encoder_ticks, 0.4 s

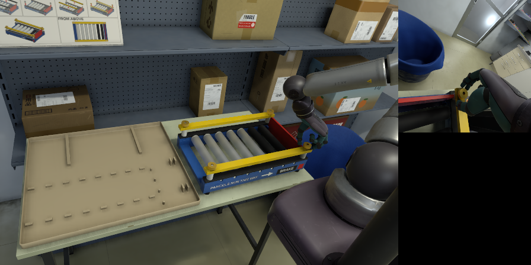R joints 64 62 66 114 98 -94 -16, 383 -194 130, 1 1 -100, -53 -85 -1, 34, tips 15 22 124, 23 72 126, 7 72 126, -10 40 66, -21 39 60. Torso joints 671. Base. Camera -156 539 710, 71 -38 -59, -39 -91 13
2779,2756,2803,3348,3160,981,1863,34,15,22,124,23,72,126,7,72,126,-10,40,66,-21,39,60,671,0,0,2048

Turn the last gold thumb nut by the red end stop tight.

2952,2688,2823,3568,2795,1255,1429,32,15,25,124,23,68,126,7,68,126,-10,41,66,-21,39,60,671,0,0,2048
